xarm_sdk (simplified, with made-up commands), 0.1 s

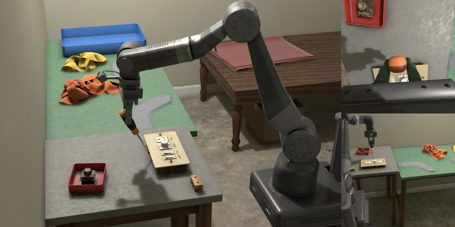R 582 -221 172, 9 0 -100, 0 -100 0, 32. Base. Camera 758 1290 960, -19 -87 -45, -98 21 -1
arm.set_servo_cartesian([582.0, -221.0, 172.5, 179.8, -5.4, -0.1])
arm.set_gripper_position(247)
base.move(0.0, 0.0, 0.0)

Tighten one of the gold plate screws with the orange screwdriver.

arm.set_servo_cartesian([556.0, -221.0, 182.8, 179.7, -1.8, -0.1])
arm.set_gripper_position(227)
base.move(0.0, 0.1, 0.0)
